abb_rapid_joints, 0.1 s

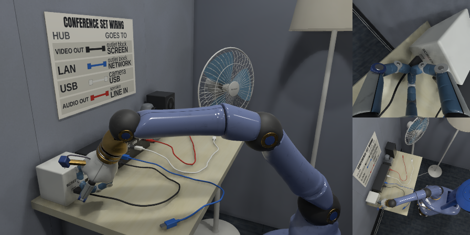R joints -44 35 -14 57 -13 60 105, 638 330 42, 57 1 -82, 33 -92 22, 1, tips 0 -10 133, 5 3 130, -8 6 133. Torso joints 219. Base. Camera 156 792 441, 40 -87 -30, -91 -42 0
MoveAbsJ [-44.1,34.7,-13.5,56.7,-12.7,60.2,104.8], vmax, fine, tool0;
g_MoveTo 1.0;
Set_thumb [0.0,-9.8,132.9];
Set_index [4.8,2.7,130.3];
Set_middle [-8.3,5.8,133.4];
Set_torso [218.5];
Set_base [0.0,0.0,0.0];

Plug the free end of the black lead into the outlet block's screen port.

MoveAbsJ [-43.2,36.1,-13.3,54.4,-12.2,60.8,104.0], vmax, fine, tool0;
g_MoveTo 0.0;
Set_thumb [0.0,-3.7,128.8];
Set_index [0.8,-0.2,127.1];
Set_middle [-0.3,0.0,127.2];
